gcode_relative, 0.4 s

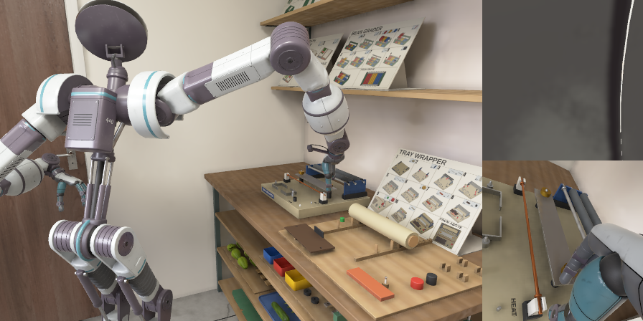R 395 -770 937, 0 0 -100, 100 5 0, 20, tips 21 29 153, 23 84 154, 9 55 93. L 153 341 844, -36 -28 -89, -25 95 -19, 93, tips 21 -1 153, 30 -115 154, 6 -115 154. Base. Camera -1045 -810 1397, 93 27 -24, 28 -96 -2

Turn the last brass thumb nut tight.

T1 G91 G1 X28.6 Y8.5 Z-0.2 A0.0 B0.0 C0.0 S22.0
T1 M100 (index) -1.1 5.4 1.1
T2 G91 G1 X0.0 Y0.0 Z0.0 A0.0 B0.0 C0.0 S93.0
M100 (base) -0.1 0.3 0.0
